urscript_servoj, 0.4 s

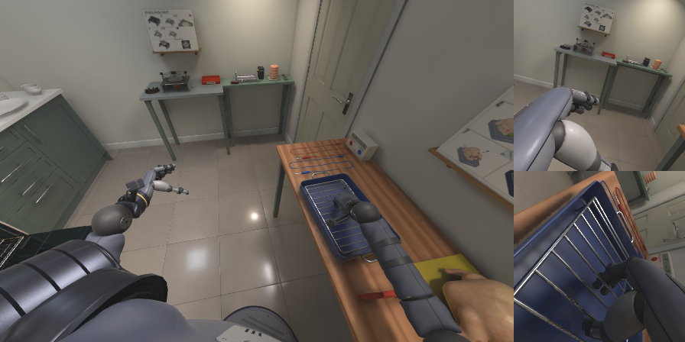R joints 27 22 -36 85 12 -56 -4, 624 -179 882, 23 -31 -92, 84 54 3, 43, tips 16 18 125, 24 77 126, 6 76 126, -10 42 59, -22 41 53. L joints -32 16 41 138 37 -46 55, 399 421 1091, 75 -34 -57, -54 -82 -21, 96, tips 15 12 123, 21 -106 124, 4 -106 125, -13 -107 122, -28 -104 102. Torso joints 820. Base. Camera 126 28 1533, 65 25 -72, 35 -94 0
servoj([0.4762, 0.3779, -0.6259, 1.4763, 0.2174, -0.9826, -0.0702]) # right
rq_move(140) # right
set_thumb([0.016, 0.018, 0.125]) # right
set_index([0.024, 0.077, 0.126]) # right
set_middle([0.006, 0.076, 0.126]) # right
set_ring([-0.010, 0.042, 0.059]) # right
set_little([-0.022, 0.041, 0.053]) # right
servoj([-0.5510, 0.2733, 0.7208, 2.4079, 0.6495, -0.7983, 0.9668]) # left
rq_move(0) # left
set_thumb([0.015, 0.012, 0.123]) # left
set_index([0.021, -0.106, 0.124]) # left
set_middle([0.004, -0.106, 0.125]) # left
set_ring([-0.013, -0.107, 0.122]) # left
set_little([-0.028, -0.104, 0.102]) # left
set_torso([0.820])
set_base([0.000, 0.000, 0.0000])

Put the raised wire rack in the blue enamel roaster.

servoj([0.4819, 0.3824, -0.6224, 1.5002, 0.2241, -1.0083, -0.0703]) # right
rq_move(79) # right
set_thumb([0.015, 0.005, 0.124]) # right
set_index([0.024, 0.086, 0.126]) # right
set_middle([0.007, 0.088, 0.125]) # right
set_ring([-0.010, 0.041, 0.064]) # right
set_little([-0.021, 0.039, 0.056]) # right
set_base([0.000, 0.000, 0.0001])
